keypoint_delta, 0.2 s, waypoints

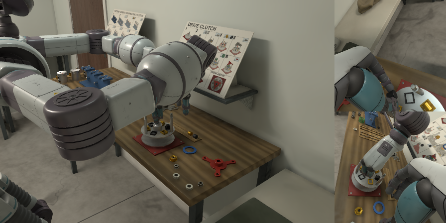R 61 426 959, 0 100 0, -13 0 99, 54, tips 22 20 153, 34 95 155, 9 95 154. L -43 551 1110, 2 97 23, 0 -23 97, 5, tips 21 -40 153, 24 -74 155, 9 -56 79. Base. Camera 702, 0 42 91, 100 0 0

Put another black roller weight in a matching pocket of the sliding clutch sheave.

R500500500501499496500499505t500500500i500500500m500500500 L487520499511500498504499509t501492498i501507497m500501501 B500500500
